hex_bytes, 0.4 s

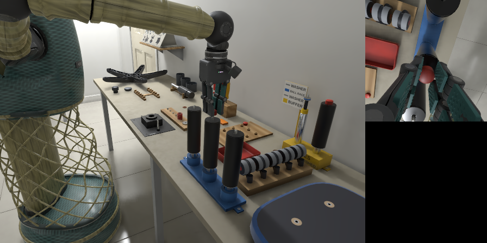R 93 283 721, 0 100 0, -90 0 -43, 20. Base. Camera 561, 0 42 91, 100 0 0

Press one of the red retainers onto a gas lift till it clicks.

7F580A8AD800800800FFF800800800
